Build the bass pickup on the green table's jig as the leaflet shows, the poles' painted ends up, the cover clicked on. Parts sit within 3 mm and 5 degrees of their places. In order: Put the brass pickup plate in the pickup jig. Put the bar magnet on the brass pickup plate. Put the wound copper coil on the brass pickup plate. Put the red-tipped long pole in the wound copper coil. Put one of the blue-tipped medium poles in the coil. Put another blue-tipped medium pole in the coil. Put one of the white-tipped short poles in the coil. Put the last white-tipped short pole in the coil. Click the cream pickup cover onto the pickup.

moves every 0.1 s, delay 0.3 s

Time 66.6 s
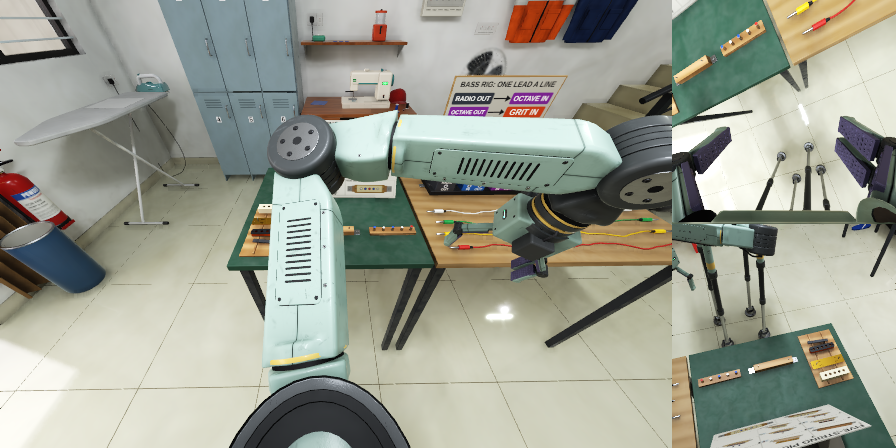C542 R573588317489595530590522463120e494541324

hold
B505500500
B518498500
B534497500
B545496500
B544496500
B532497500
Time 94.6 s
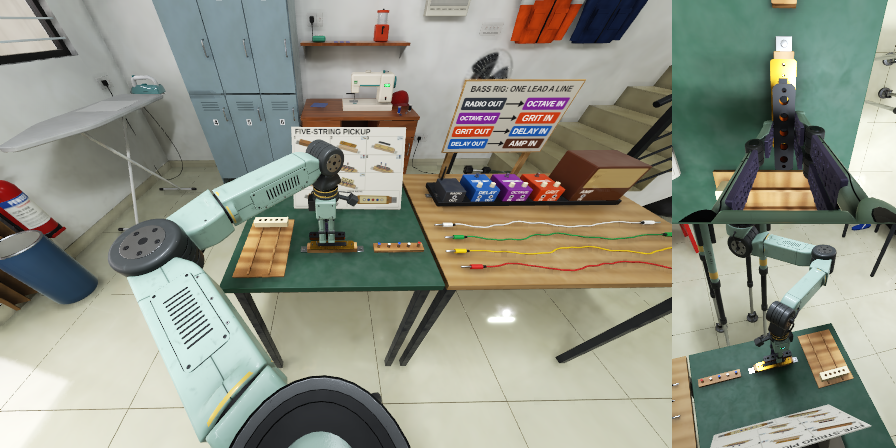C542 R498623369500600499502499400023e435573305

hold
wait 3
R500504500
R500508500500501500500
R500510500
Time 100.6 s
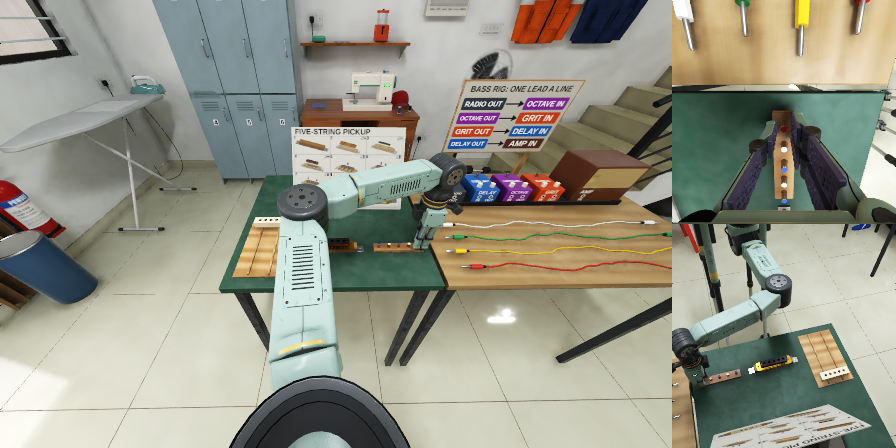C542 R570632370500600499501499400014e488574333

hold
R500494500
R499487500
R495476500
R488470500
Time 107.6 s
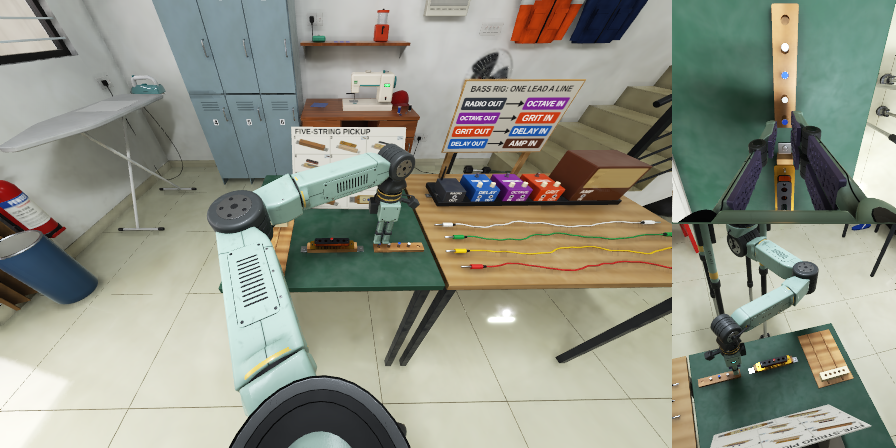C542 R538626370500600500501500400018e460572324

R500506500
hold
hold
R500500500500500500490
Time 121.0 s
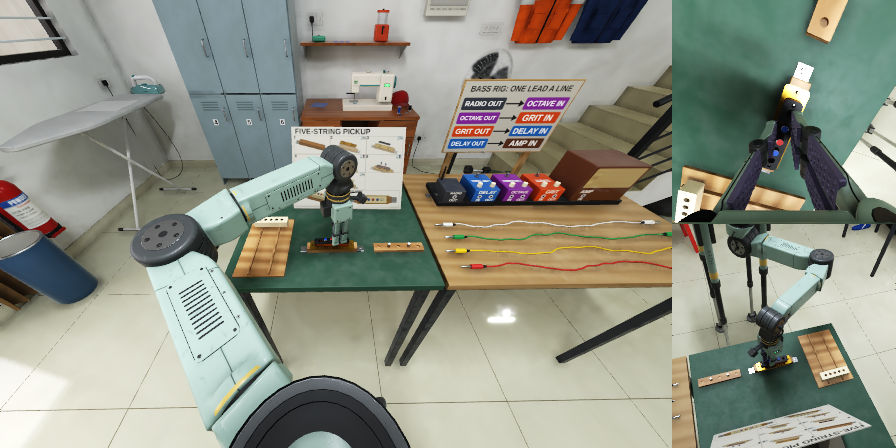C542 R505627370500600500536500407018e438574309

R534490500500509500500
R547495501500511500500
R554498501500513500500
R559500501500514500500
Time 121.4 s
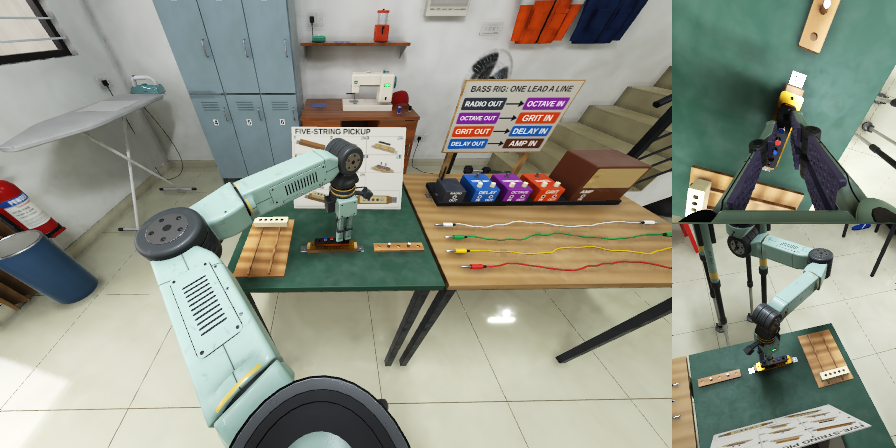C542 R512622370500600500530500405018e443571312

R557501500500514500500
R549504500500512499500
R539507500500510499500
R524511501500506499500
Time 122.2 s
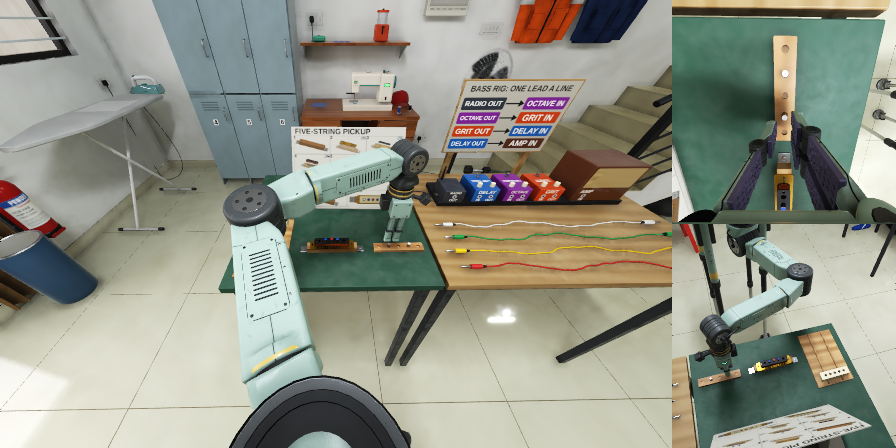C542 R546625370500600499502499400018e467572327

hold
R500499500
hold
hold
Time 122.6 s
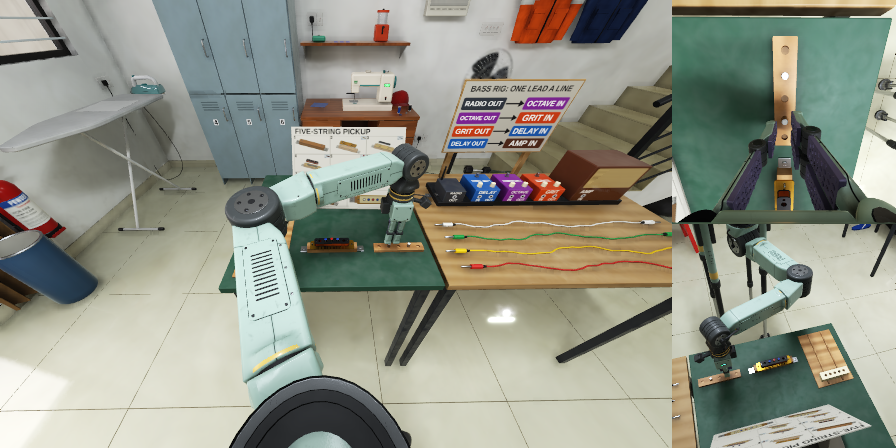C542 R546626370500600500502500400018e467572327

hold
R499507500
R499514500e499512501
R499515500e499512501
R499512500
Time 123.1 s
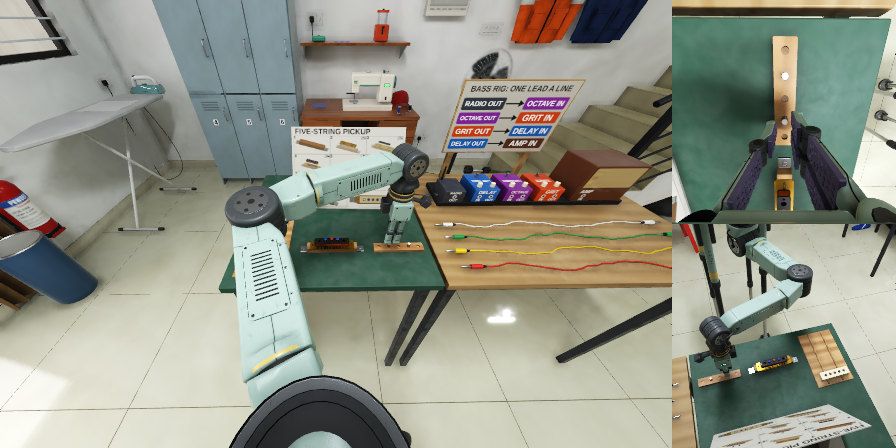C542 R546626370500600500502500400018e467572327

hold
hold
R500500500
R500500500500500500490
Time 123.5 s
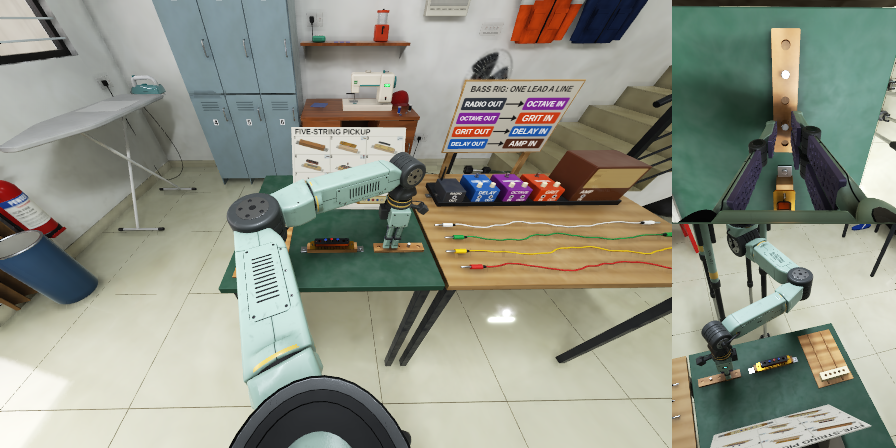C542 R546632370500600500502500400018e466576327

hold
hold
hold
hold
hold
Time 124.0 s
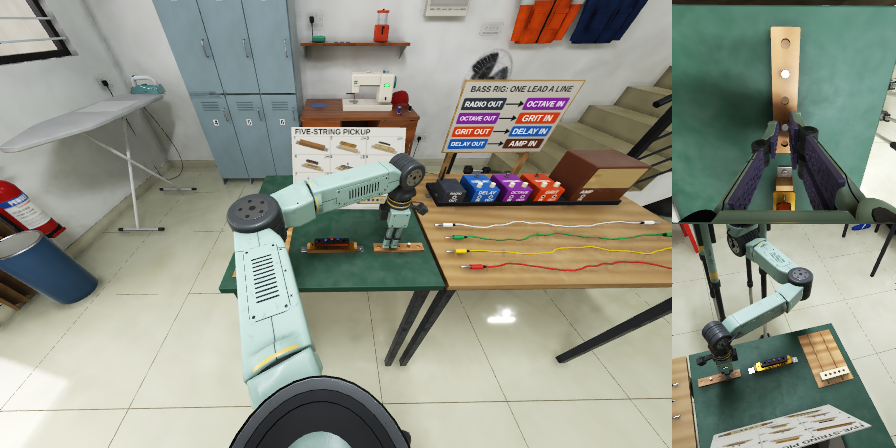C542 R546632370500600500502500400007e466576327

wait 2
R500495500
R500487500
R498475500
R492467500
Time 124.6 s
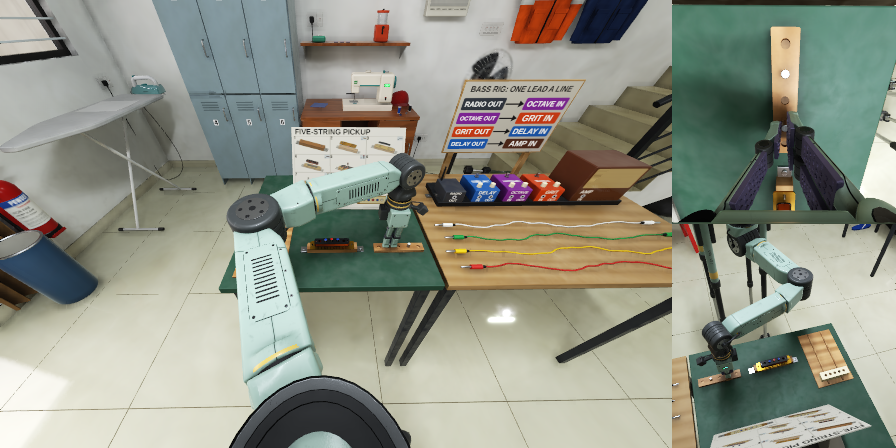C542 R546632370500600500502500400007e466576327

R476471500500504500500
R460482500499508500500
R450493500499510500500
R446498499500510500500
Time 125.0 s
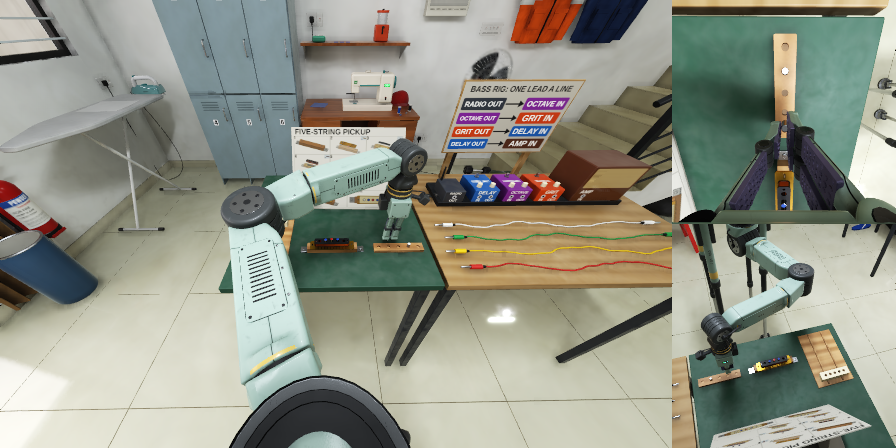C542 R543621370500600500501500400007e465572327

R445501499500510500500
R444500499500510500500
R446500500499510501500
R445500500500510501500
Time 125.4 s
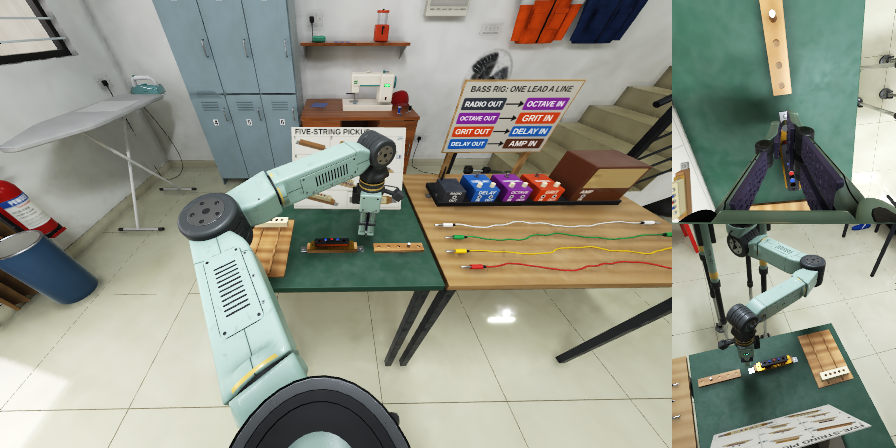C542 R520619370501600500485500401007e448571316

R451502500500509500500
R458504499500508500500
R473508499499505501500
R487509500
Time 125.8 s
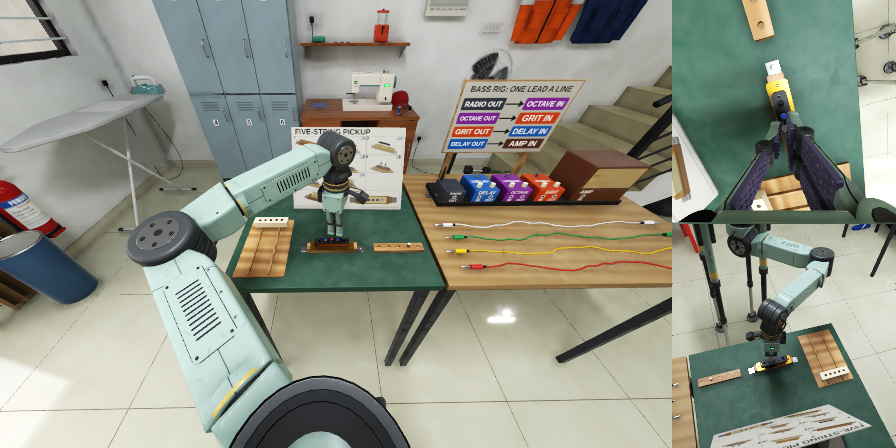C542 R498619370501600500472500404007e435572306

R495507500500501501500
hold
hold
hold
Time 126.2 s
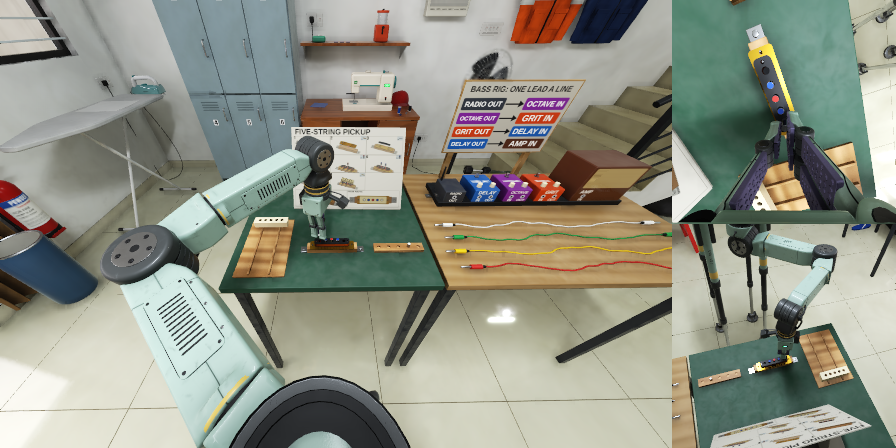C542 R491622369500600499468499405007e432574302

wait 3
R501502500
R501505500500499500500e501507502
R500506500e500508501
R500506500e499505500
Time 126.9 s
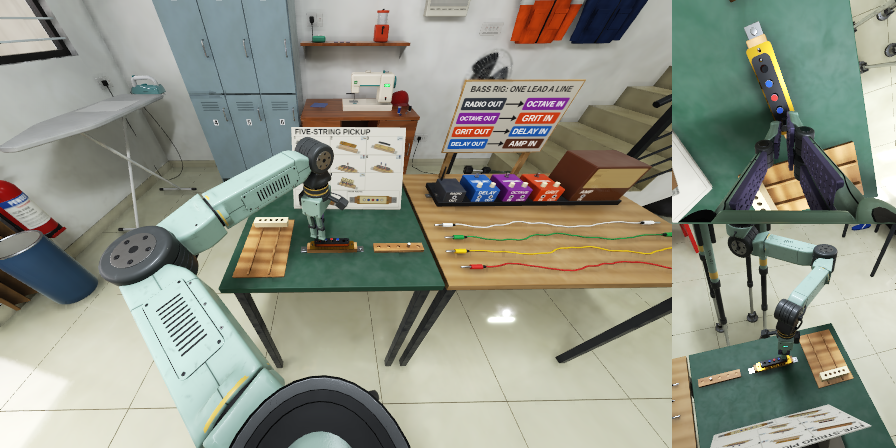C542 R490622369500600500467500406007e432574302

R500506500
R500508500
R500508500
R500506500
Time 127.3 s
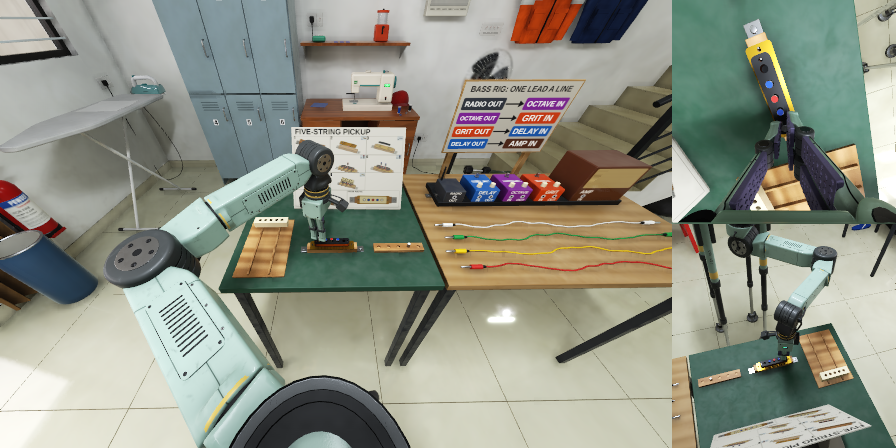C542 R491624369500600500468500405007e432577302

hold
hold
hold
hold
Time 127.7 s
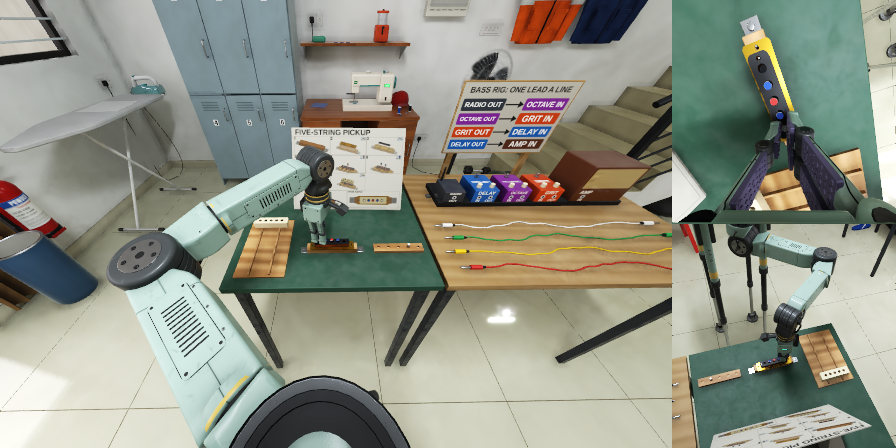C542 R491627369500600500468500405007e432578302

hold
R500501500500500500511
hold
hold
hold
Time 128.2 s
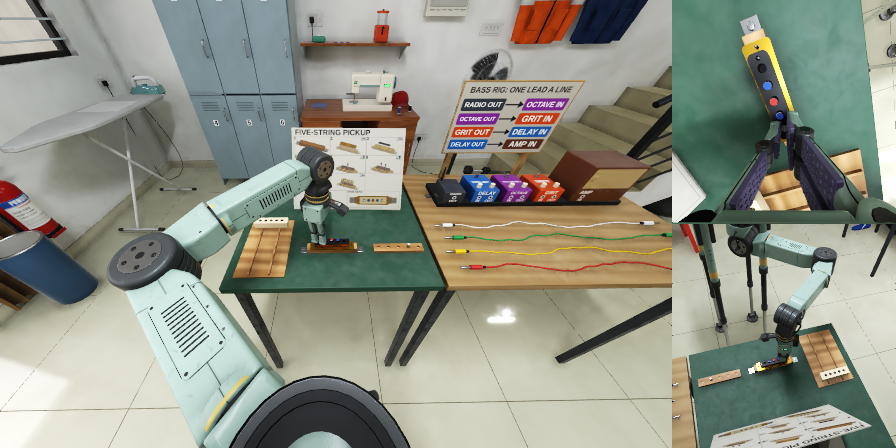C542 R491627369500600500468500405008e432578302

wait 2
R500493500
R503487501
R517485501500498500500
R533488500500496500500
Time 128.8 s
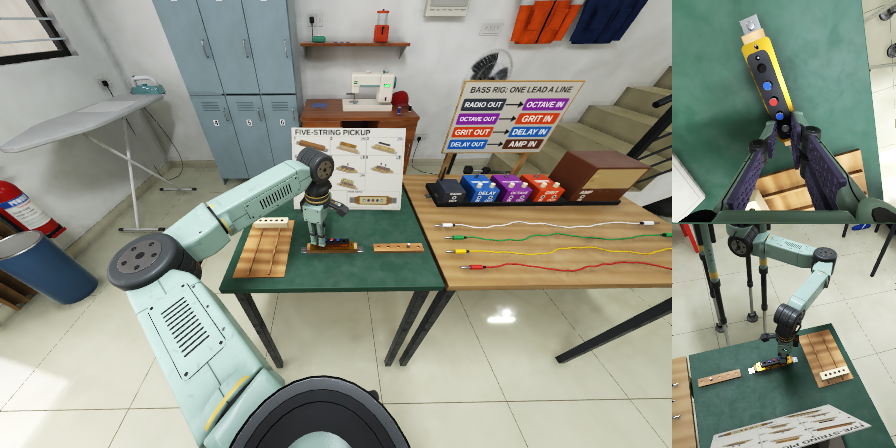C542 R491628369500600500468500405018e432578302

R545493500500494500500
R550497501500493500500
R554500501500492500500
R554500501500492500500
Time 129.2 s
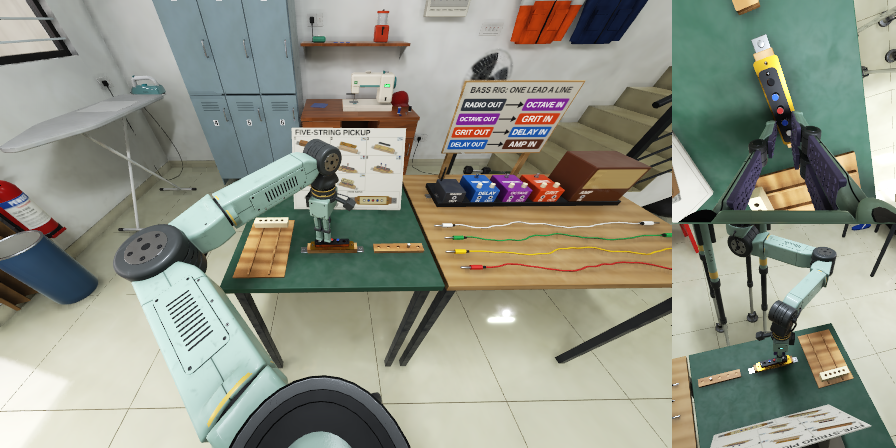C542 R497623370500600500470500405018e435575306

R555500501500492499500
R553500501500493499500
R553500500500493500500
R554500501501492500500
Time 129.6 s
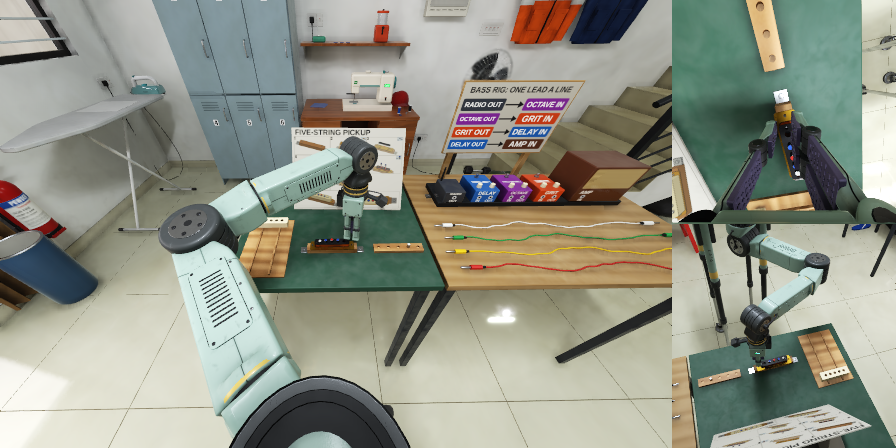C542 R521622370499600499482499402018e451572319

R554500501501492500500
R551501501501493499500
R546504500500494499500e538504513
R538509500500495499500
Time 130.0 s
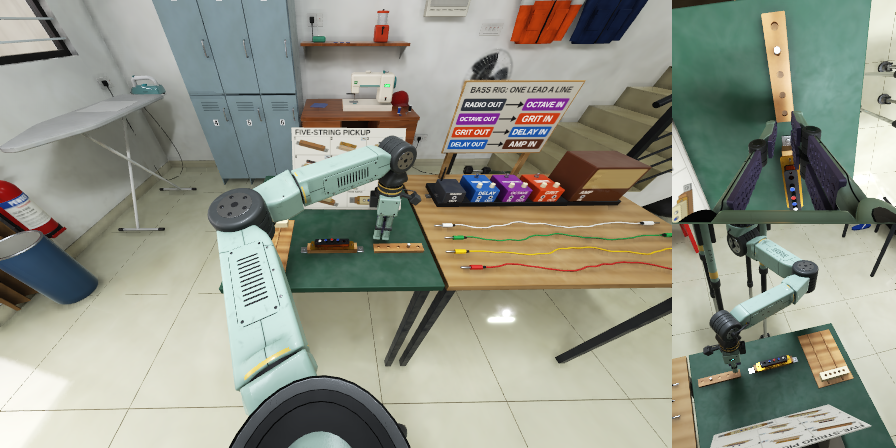C542 R541622370500600499492499400018e463571326

R524512500500497500500
R511512500
R502507500
R500503500
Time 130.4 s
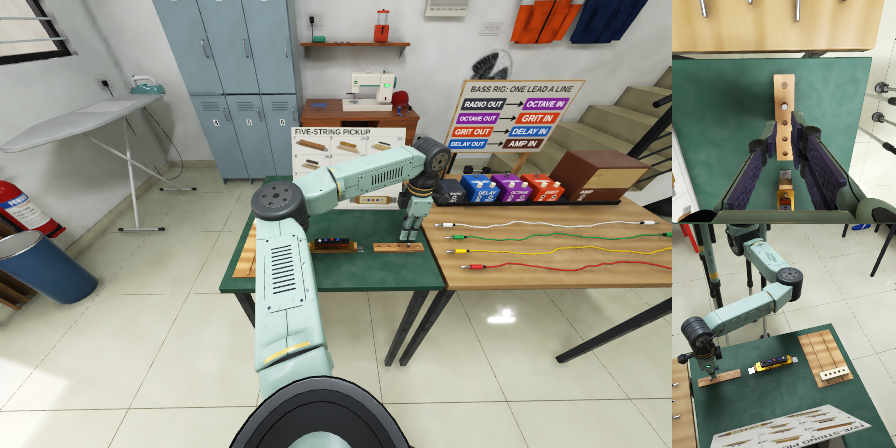C542 R561624370500600499501499400018e481572332

hold
hold
hold
hold
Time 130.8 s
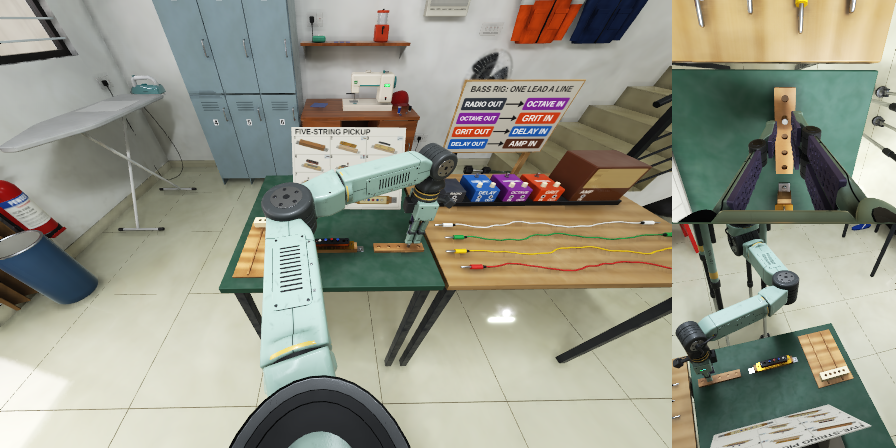C542 R562626370500600499502499400018e481573332

hold
R499507500
R498514500
R499516500
R500512500
R500507500501500500500
hold
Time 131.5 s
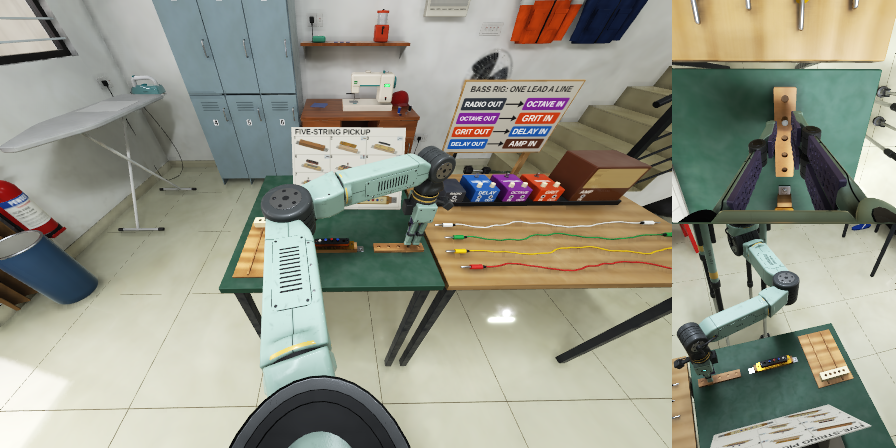C542 R562629370500600499502499400018e481574332

R500500500
R500499500500500499490
hold
R500500500
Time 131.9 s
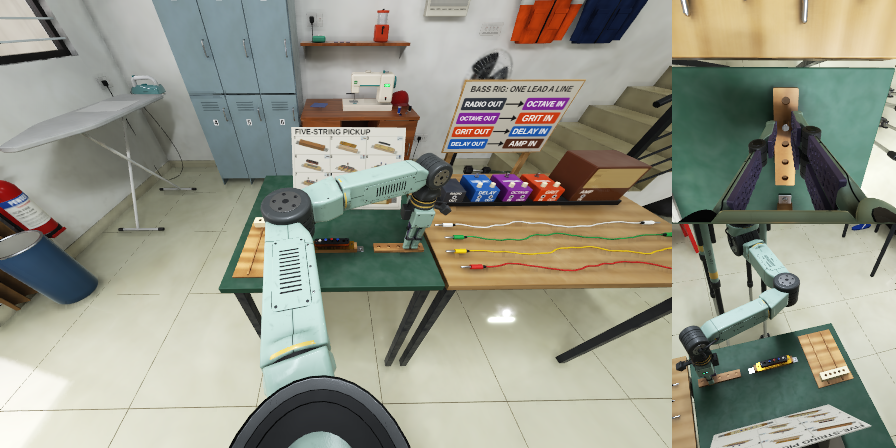C542 R562632371500600500502500400018e480576332

hold
hold
hold
R500494500
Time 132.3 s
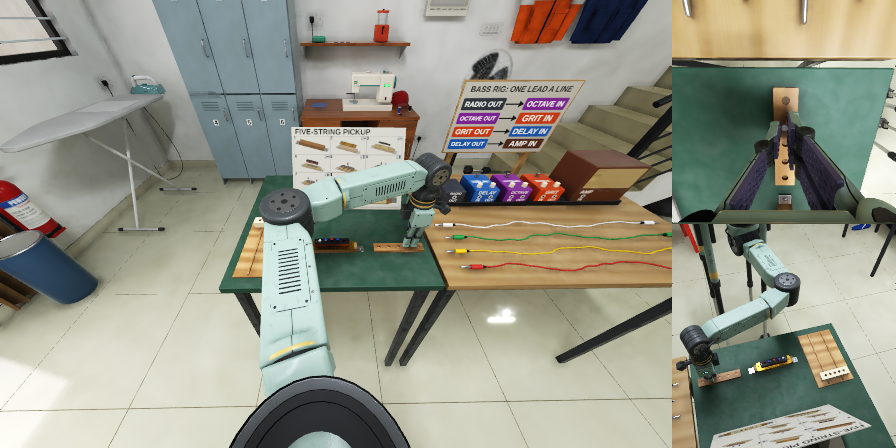C542 R562632371501600500502500400007e480576332

R499486500
R492475500500499500500
R482469499500498501500
R466476499500494500500
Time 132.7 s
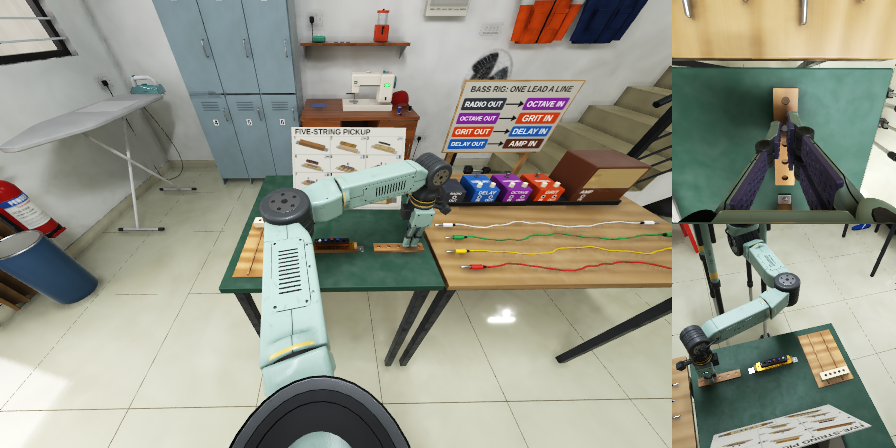C542 R562631370501600500502500400006e480576332

R451489499499489500500
R441498500499487500500
R440500499499488500500
R442500499500489500500e457504478
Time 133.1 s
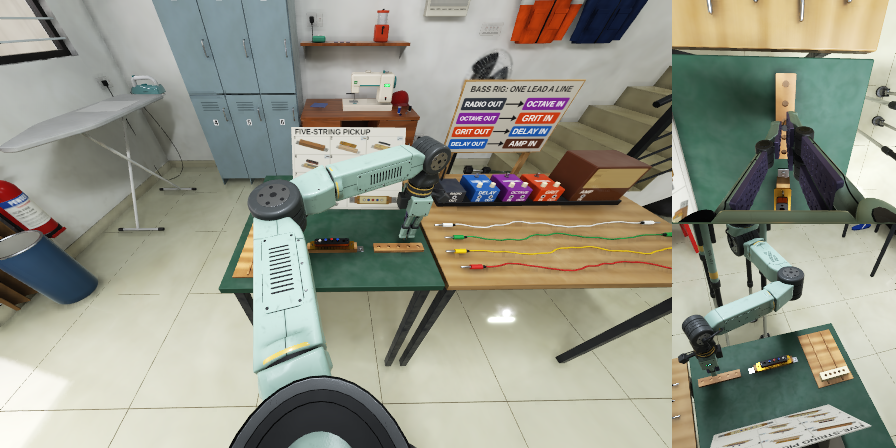C542 R552621370501600500507500400006e469570328

R441501499500488501500
R446501499499488501500
R455501499499489500500
R467503500500493500500
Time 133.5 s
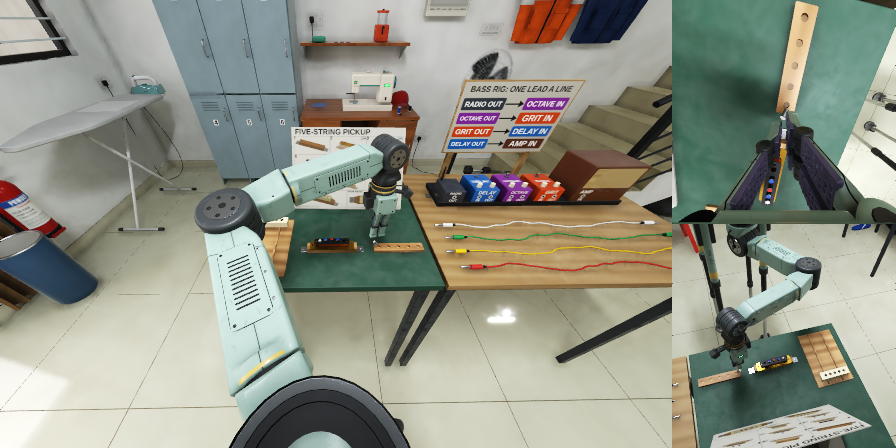C542 R528620370501600501524500403005e451571318

R479504500
R490504500
hold
R500500500
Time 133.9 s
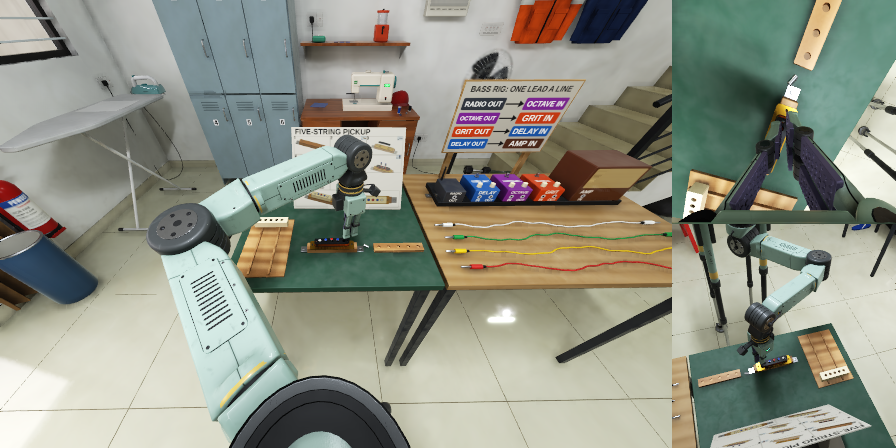C542 R511621370501600500537500407005e441572311

hold
hold
hold
hold
R504500499500503500540
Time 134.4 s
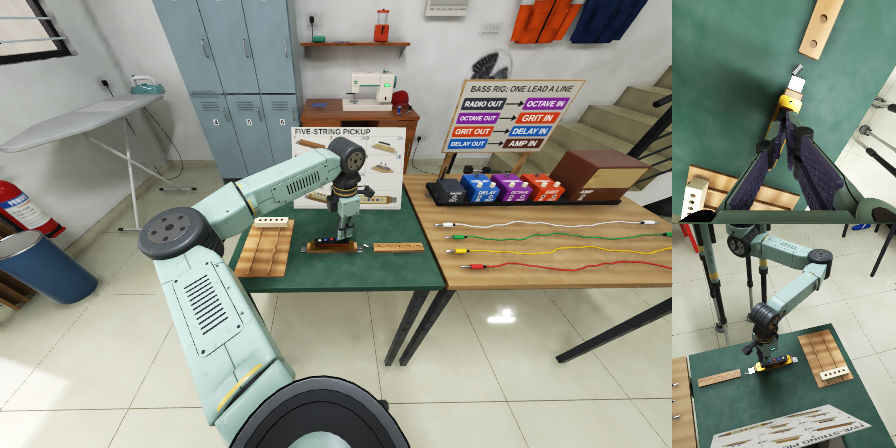C542 R509622370500600500536500407005e441572311

R509500498500507500540
R517501497500512500540
R522501496499516500540
R525501495499519500540
R525502495500519500540
R524508495500513500533
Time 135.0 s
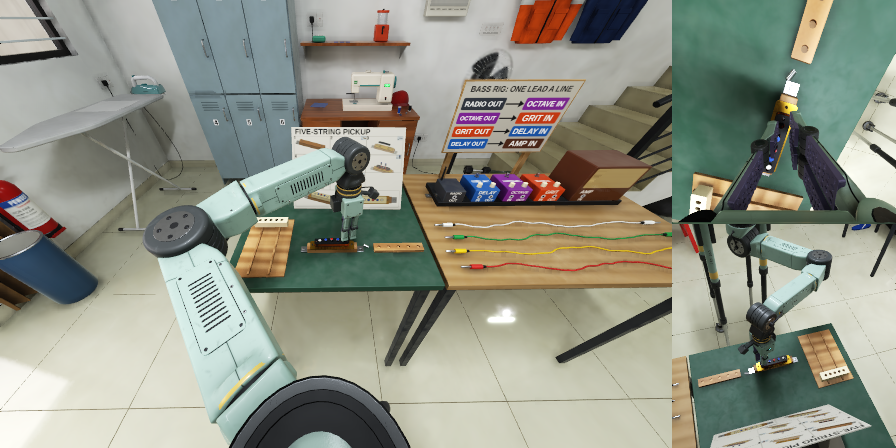C542 R513622369500600500528500404018e443572313

R523514495500507500500
R518516497500503500500
R514514497
R506508498
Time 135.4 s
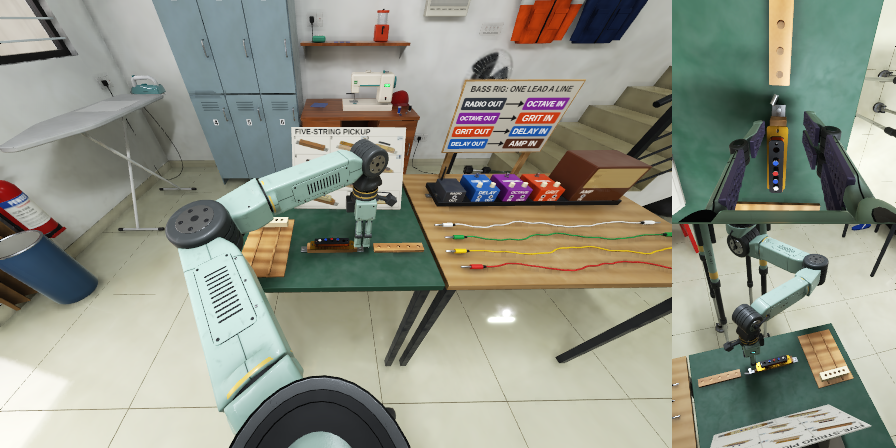C542 R524624367500600499503499400058e450573318

hold
hold
hold
hold
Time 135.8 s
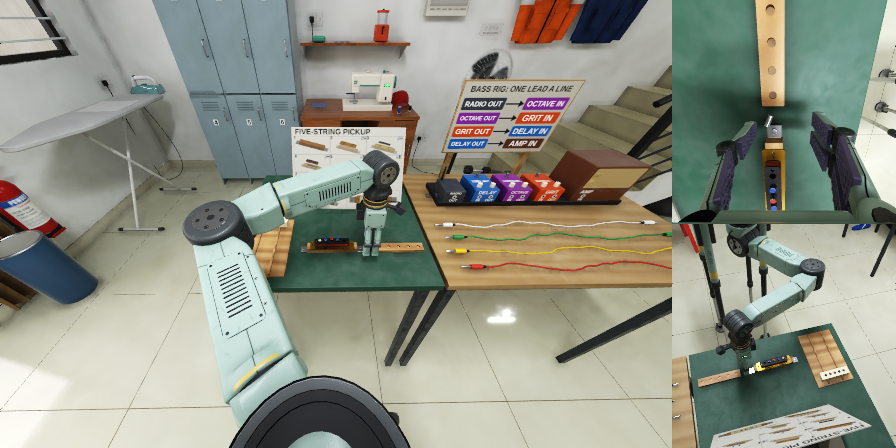C542 R529629366500600499501499400068e452575320

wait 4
R501505500
R501510500
R500513500
R500512500
R500510500
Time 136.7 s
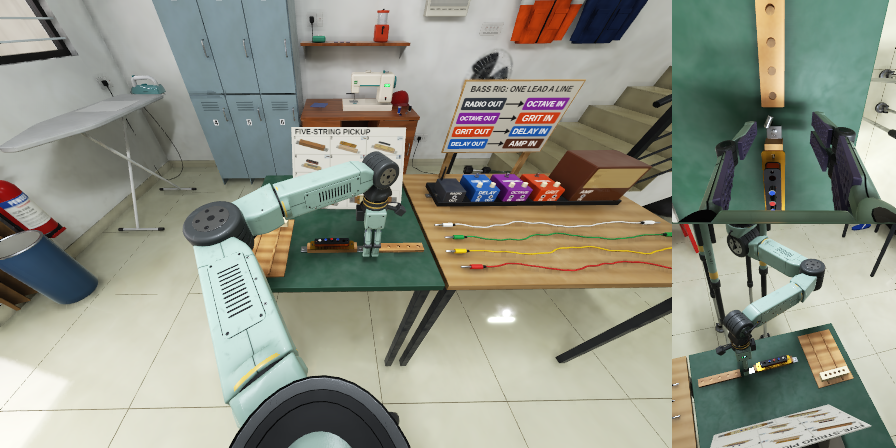C542 R529630366500600499501499400068e451575320

R500508500
R500507500
R500506500
R500504500
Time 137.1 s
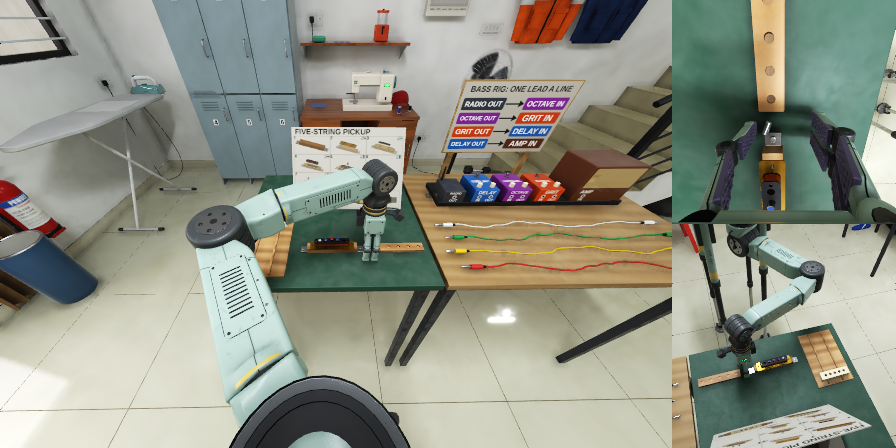C542 R529635366500600499501499400068e451578320

hold
hold
R500500500500500500460
R500500500500500500460
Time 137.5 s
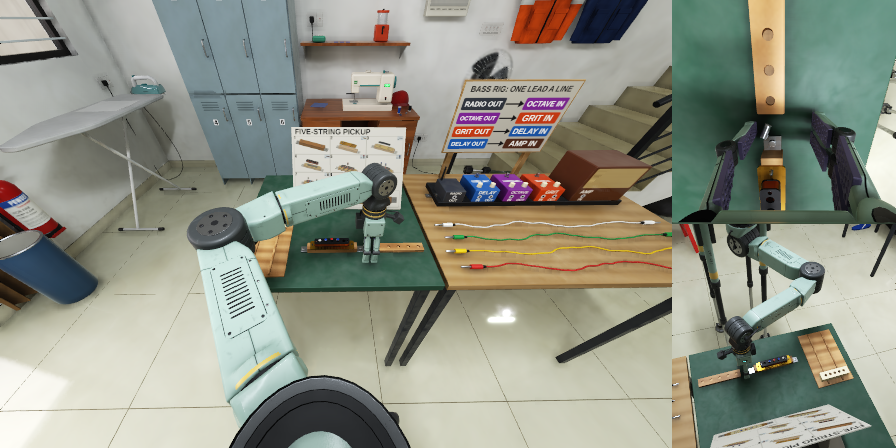C542 R529636366500600499501499400068e451579320

R500500500500500500460
R500500500500500500460
R500500500500500500460
R500500500500500500460
R500500500500500500468
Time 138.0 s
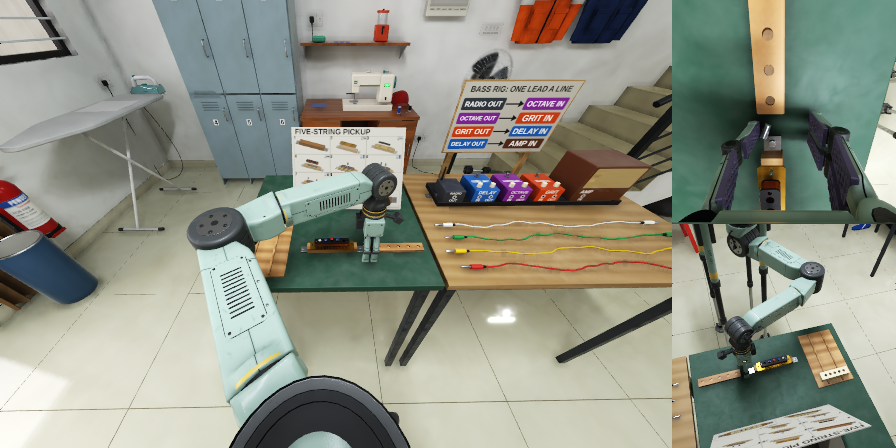C542 R529637366500600499501499400053e451579320

hold
hold
hold
hold
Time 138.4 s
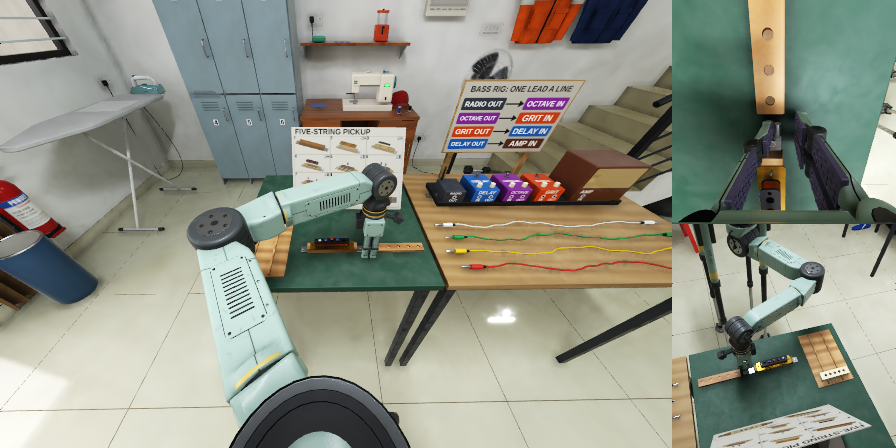C542 R529637366500600499501499400018e451579320

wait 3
R500498497
R500496492
R500496485
R500499482e494503496
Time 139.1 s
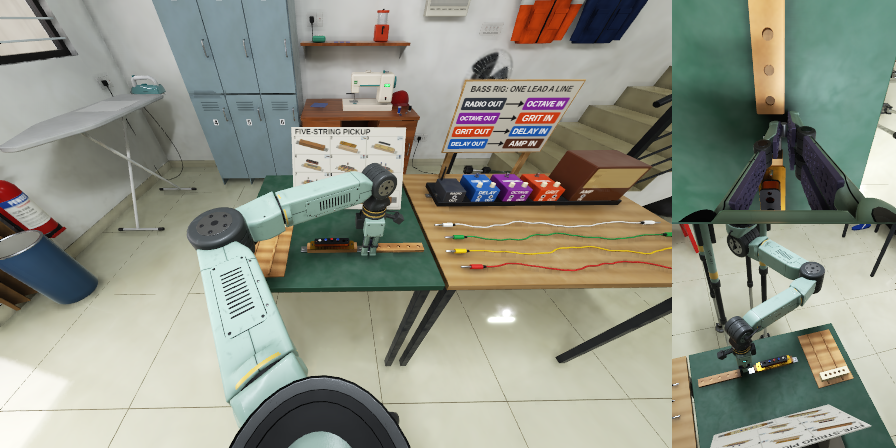C542 R529637366500600499501499400009e451579320

R500502485
R500504491
hold
R500501499500500500507
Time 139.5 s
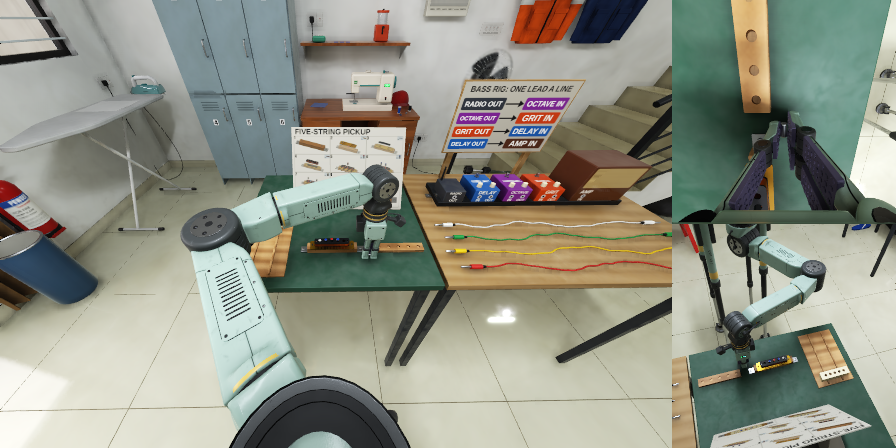C542 R529636360500600500501500400009e449579318

hold
hold
hold
hold
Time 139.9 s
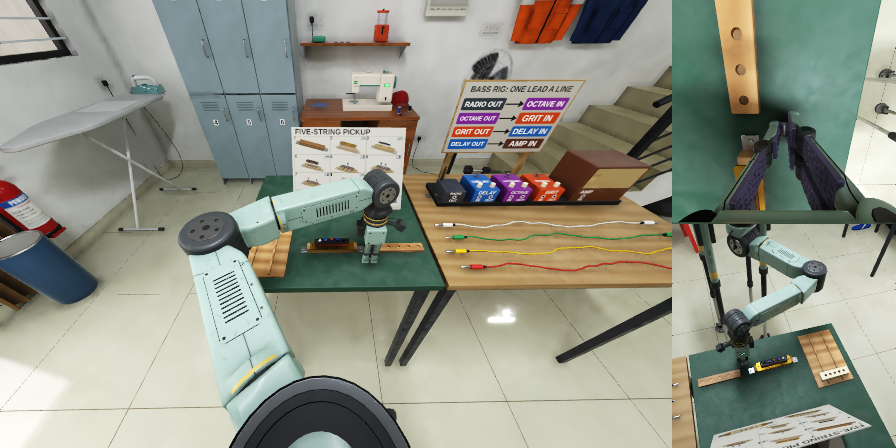C542 R529637358500600500501500400013e448579318

hold
R502500500500500501500
R504501500500500502500
R506501500500500503500
R506500500500500503500
R505500501500500502500
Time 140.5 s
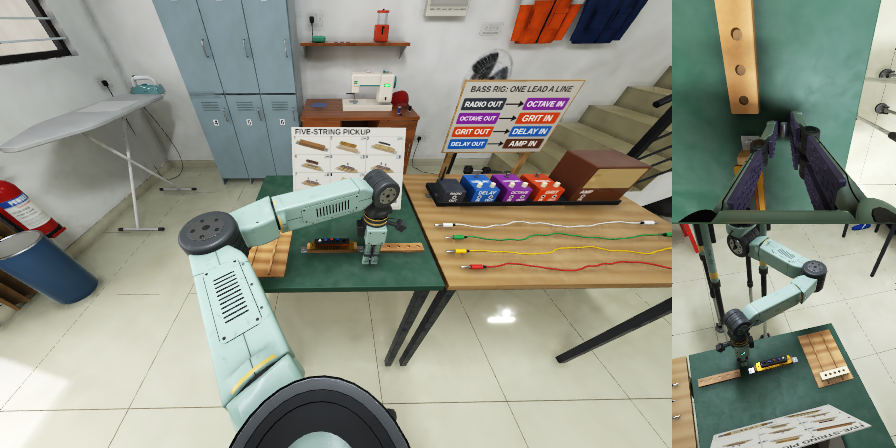C542 R529636358500600500501500400016e449579318

R505500501500500502500
hold
hold
hold
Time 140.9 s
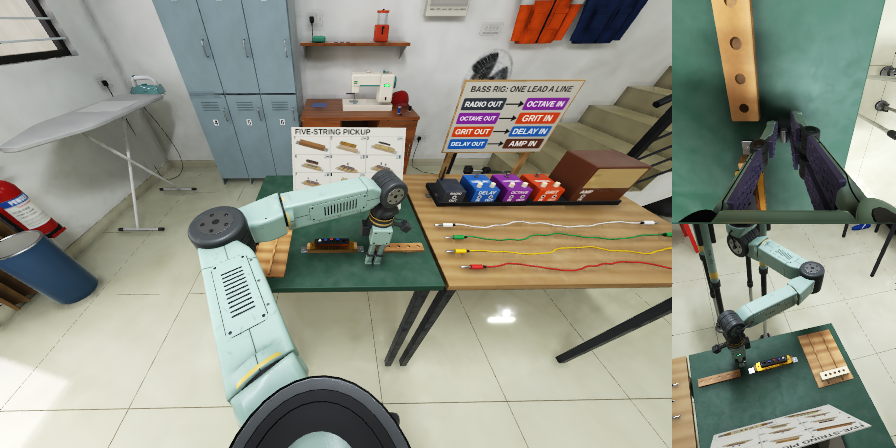C542 R532637358496600500501500400016e453578321

R500500500500500500492
hold
hold
hold
hold
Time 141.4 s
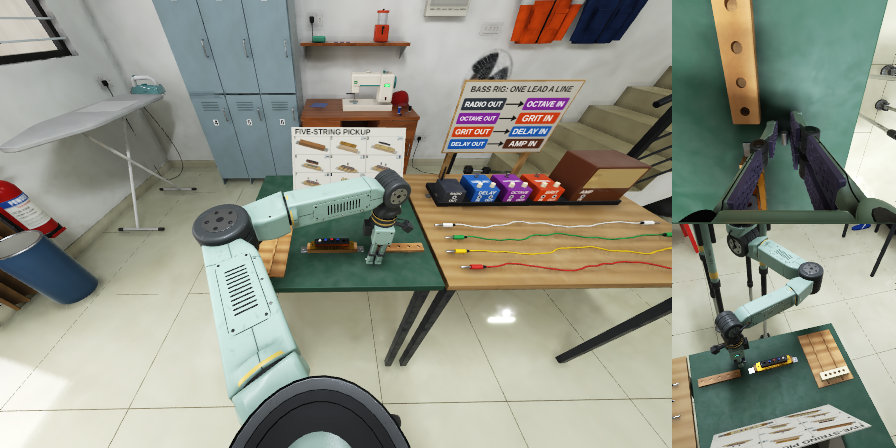C542 R532637358495600500501500400015e453578321

hold
hold
hold
R500491500
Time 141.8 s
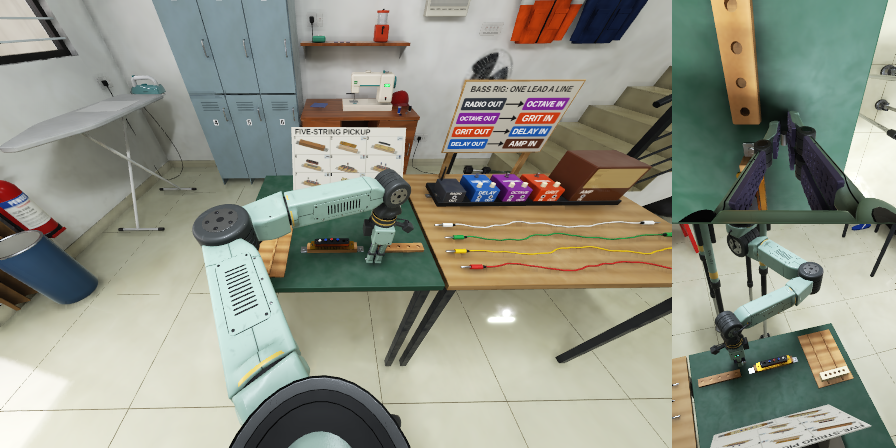C542 R532637358495600500501500400009e453578321

R500481500
R500464500
R499453500
R497447501500498500500e500465494
R493451501500496500500e499461491
R490465502500490499500e496471490
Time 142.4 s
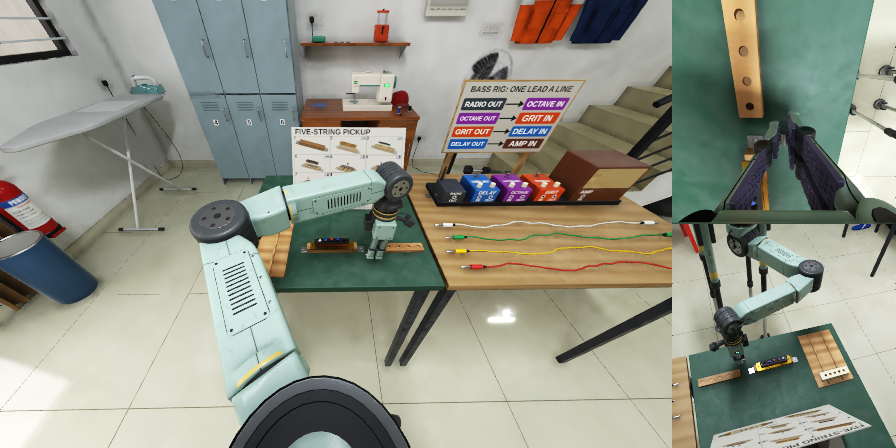C542 R532630358495600500501500400009e453574321

R487480503500484498500e492485490
R485492504500480498500
R483495504500479498500
R483496504500480498500
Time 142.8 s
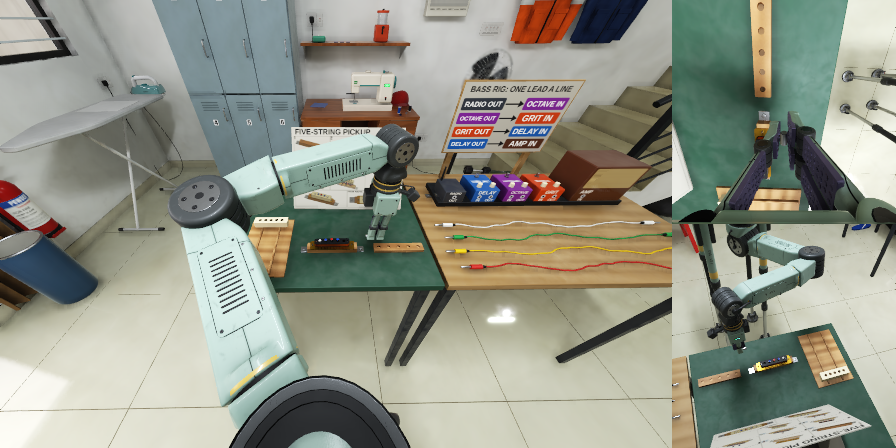C542 R530610359495600500508500400009e453560318

R482497504501480498500
R482497504501480499500
R482497504500480500500
R482497504500480500500
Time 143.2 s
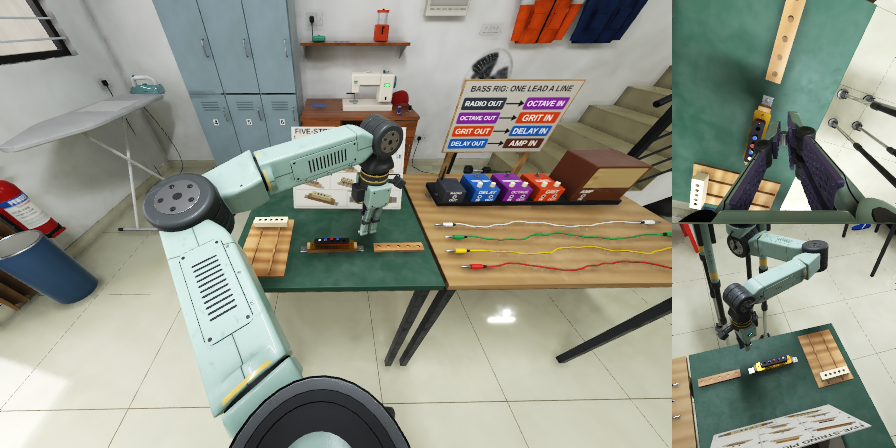C542 R522607361499600499539500408009e447558312

R482497505500480500500
R481497504500480500500
R483497504500481500500
R484498503501481499500
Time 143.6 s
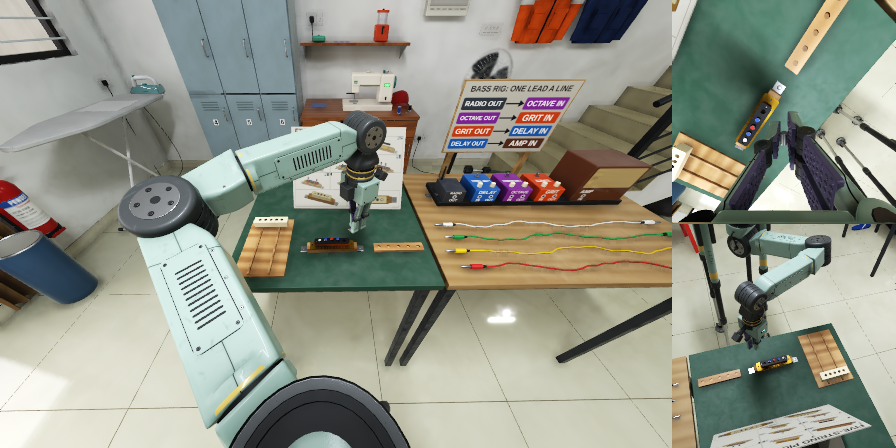C542 R515606362500600500564500423009e443556308

R488500503503483498500e489502490
R492501502508490495500e482513487
R497502502514497492500e475519481
R499503502517499490500
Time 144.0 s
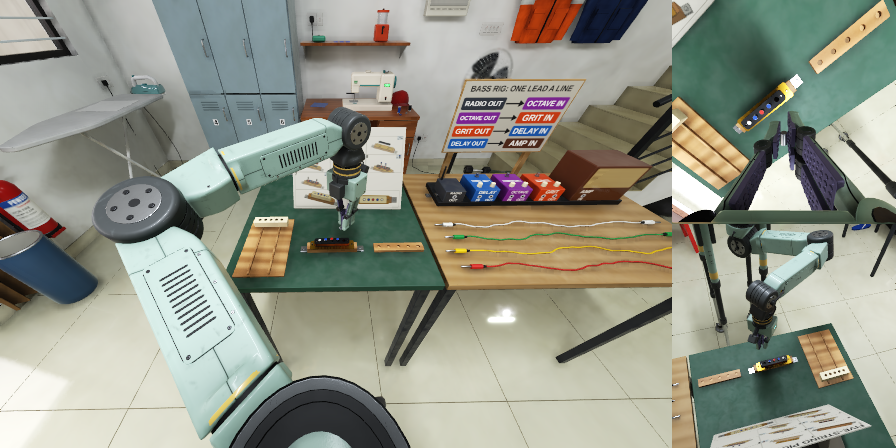C542 R509605364501600500580500440009e440554305

R500503502518500489500
R500504502517500489500
R500504501517500489500
R501504501517500489500
